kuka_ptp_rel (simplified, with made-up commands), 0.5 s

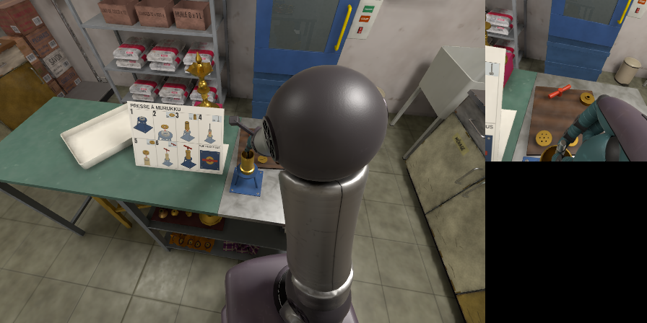R joints -34 18 -29 124 -8 -2 57, 530 70 232, 22 35 -91, 85 -52 0, 1, tips 16 35 124, 16 57 126, 6 45 63, -10 43 56, -22 42 51. Torso joints 791. Base. Head -6 52. Camera 17 147 810, 61 -7 -79, -10 -99 0

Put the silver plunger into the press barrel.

PTP_REL {A1 0.43, A2 0.52, A3 0.36, A4 0.17, A5 0.02, A6 -0.56, A7 -0.05}
GRIP(0.0)
